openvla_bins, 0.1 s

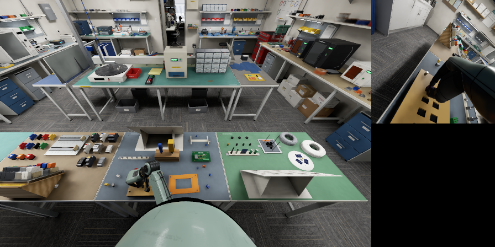R -318 407 816, -6 71 70, -100 -6 -2, 1, tips 20 42 149, 22 70 150, 8 54 76, -13 51 67. Base. Head 0 45. Camera 933, 0 -71 -71

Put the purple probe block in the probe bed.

128 129 129 128 128 128 0 128 128 128 128 128 128 128 128 128 128 128 128 128 128 128 128 128
